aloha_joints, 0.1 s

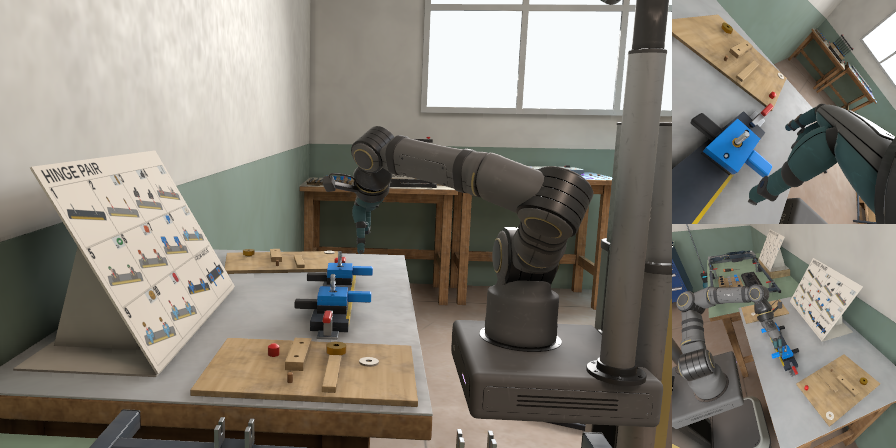R joints 87 -64 63 119 24 75 56, 367 -30 93, 3 -1 -100, 3 -100 1, 59, tips 12 -9 103, 13 87 105, 5 37 63. Torso joints 403. Base. Camera 336 1143 327, 7 -98 -17, -100 -7 2
[1.520, -1.112, 1.100, 2.069, 0.426, 1.301, 0.976, 0.73, 0.012, -0.009, 0.103, 0.013, 0.087, 0.105, 0.005, 0.037, 0.063, 0.403, 0.000, 0.000, 0.000]

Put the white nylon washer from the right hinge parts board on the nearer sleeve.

[1.567, -1.075, 1.089, 2.052, 0.412, 1.271, 0.932, 0.49, 0.012, 0.006, 0.094, 0.013, 0.075, 0.098, 0.006, 0.037, 0.062, 0.402, 0.000, 0.000, 0.000]
